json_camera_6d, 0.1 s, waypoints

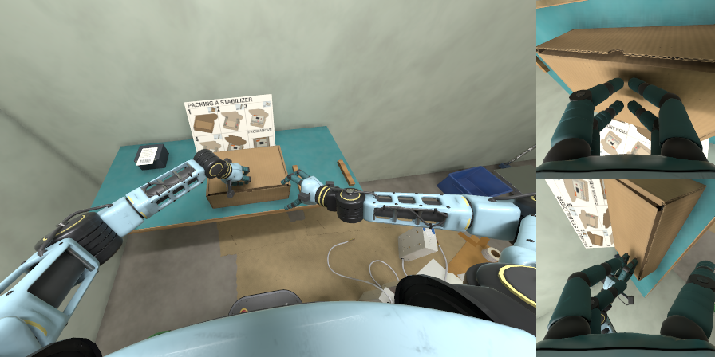R 68 14 613, -63 -24 74, 8 93 37, 88, tips 16 -13 130, 19 91 116, -19 88 118, -19 -6 129. L -102 0 726, 32 20 93, -94 22 28, 5, tips 19 11 130, 19 -10 131, -19 -10 131, -19 11 131. Base. Head -9 53. Camera 723, 0 -60 -80
{"right": {"position": [0.068, 0.014, 0.613], "rotation": [0.773, -0.288, 0.565, 0.076, 0.927, 0.368], "gripper": 0.088, "thumb": [0.016, -0.013, 0.130], "index": [0.019, 0.091, 0.116], "middle": [-0.019, 0.088, 0.118], "ring": [-0.019, -0.006, 0.129]}, "left": {"position": [-0.102, 0.000, 0.726], "rotation": [0.145, 0.957, -0.252, -0.936, 0.215, 0.279], "gripper": 0.005, "thumb": [0.019, 0.011, 0.130], "index": [0.019, -0.010, 0.131], "middle": [-0.019, -0.010, 0.131], "ring": [-0.019, 0.011, 0.131]}, "base": [0.000, 0.000, 0.000], "head": [-0.152, 0.928]}

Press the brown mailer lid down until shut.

{"right": {"position": [0.067, 0.014, 0.613], "rotation": [0.773, -0.290, 0.564, 0.075, 0.925, 0.373], "gripper": 0.088, "thumb": [0.016, -0.014, 0.130], "index": [0.019, 0.092, 0.116], "middle": [-0.019, 0.088, 0.118], "ring": [-0.019, -0.004, 0.129]}, "left": {"position": [-0.093, 0.009, 0.734], "rotation": [0.144, 0.959, -0.245, -0.938, 0.212, 0.276], "gripper": 0.006, "thumb": [0.019, 0.012, 0.131], "index": [0.019, -0.011, 0.131], "middle": [-0.019, -0.010, 0.132], "ring": [-0.019, 0.011, 0.131]}, "base": [-0.001, -0.001, 0.000], "head": [-0.155, 0.928]}
